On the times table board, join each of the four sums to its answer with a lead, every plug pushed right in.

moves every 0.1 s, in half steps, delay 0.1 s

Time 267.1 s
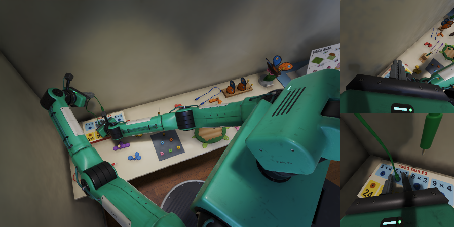C558 R413765394437559551563500578024e534697367 L418700399539567563585500448001e454673290

R542462478500498500500 L513500494
R556460479500494500500 L522506488e498516486
R575458481501490501500 L531512483
R586456482501488501511 L542516478
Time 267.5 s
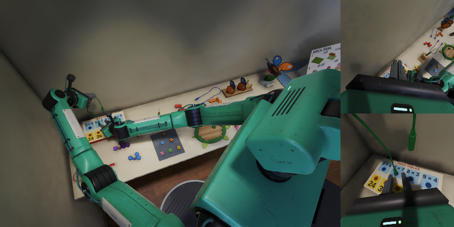C558 R423757389436559549561500579024e546704374 L421701398539567563585500448001e454676288

R592456482500486500500e594522550 L554518473
R593456481500486500500 L560524468
R593456481500486500500 L564526466
R592456482500486500500 L565526465
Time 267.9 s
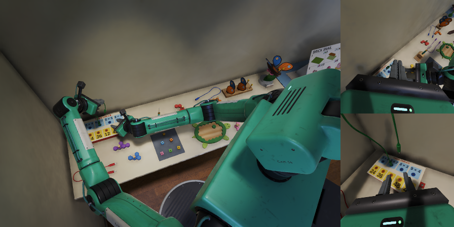C558 R442748385431559543553500585035e567709385 L432706392538567563586500448001e457687280

R592456482500484500500 L565526465
R589458482501486501500 L564526466
R574466484501488501500 L555522469
R553476487500492500500 L547518474
